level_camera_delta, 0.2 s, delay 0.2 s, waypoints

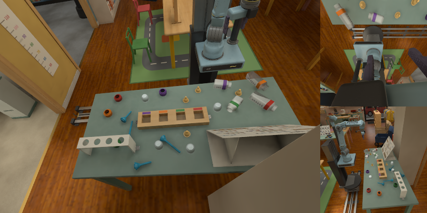R 312 422 688, -2 100 7, -97 0 -23, 72. Base. Camera 806, -11 82 56, 99 13 0

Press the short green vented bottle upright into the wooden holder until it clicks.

R494567461506450486483 B500500500
